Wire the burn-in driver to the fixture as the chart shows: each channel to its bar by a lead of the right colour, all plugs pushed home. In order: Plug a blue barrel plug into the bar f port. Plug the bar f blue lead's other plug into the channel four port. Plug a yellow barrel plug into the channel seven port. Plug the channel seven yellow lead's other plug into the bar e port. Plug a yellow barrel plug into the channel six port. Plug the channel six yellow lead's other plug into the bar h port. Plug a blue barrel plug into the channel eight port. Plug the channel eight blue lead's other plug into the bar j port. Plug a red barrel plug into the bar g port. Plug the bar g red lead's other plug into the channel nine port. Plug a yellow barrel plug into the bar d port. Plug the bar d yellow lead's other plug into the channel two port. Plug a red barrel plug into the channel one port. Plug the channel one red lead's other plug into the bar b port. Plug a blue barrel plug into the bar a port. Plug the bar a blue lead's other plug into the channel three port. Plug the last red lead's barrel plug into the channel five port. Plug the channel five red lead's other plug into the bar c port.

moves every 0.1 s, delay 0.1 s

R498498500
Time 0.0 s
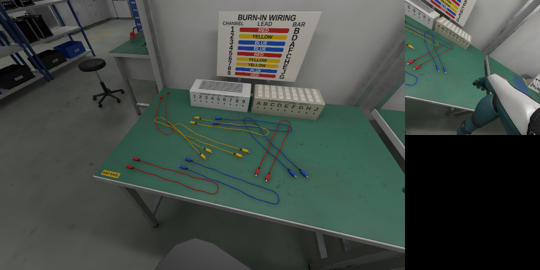C545 R602582282500600500550500586096t515488623i521606624m504606625r487607622l472604602e619586210 E531543

Rm500498500
Ri498500500m500481499r500489501l500498501
Ri496500500m500456485r500458494l502476507
Ri495500500m502445462r502437467l506446496
Rm502460457r503450448l507439468
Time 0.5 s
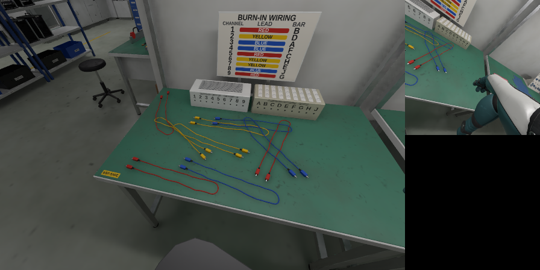C545 R602582282500600500550500586085t515488623i518605624m504571617r487576620l473589608e619586210 E531543

Ri498500500m502483469l505462455
Rl501489465
Rm500499494l500500486
Rm500500496r500501495l501500495
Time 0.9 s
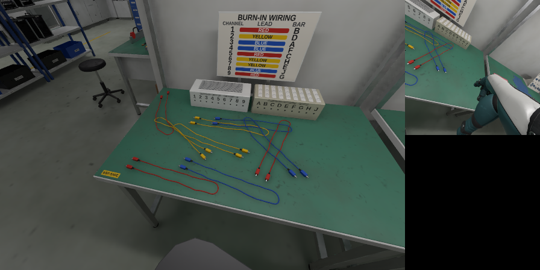C545 R602582282500600500550500586072t515488623i515605624m506544578r490539571l478538564e619586210 E531543

R498495500l501501497
R498488500r500500498l501500498e500489496
R498481500r500500499l500501499e498482495
R498478501e497479494
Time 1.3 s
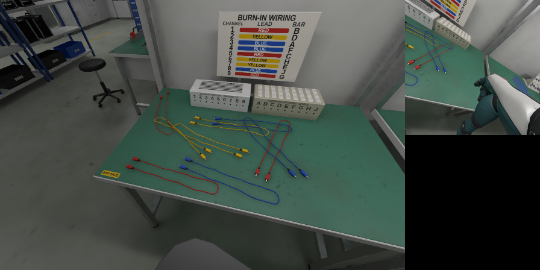C545 R602581282500600500550500586072t515488623i515605624m506544575r490540567l479538560e619584211 E531543

R498485501e497485494
hold
R499499501
hold
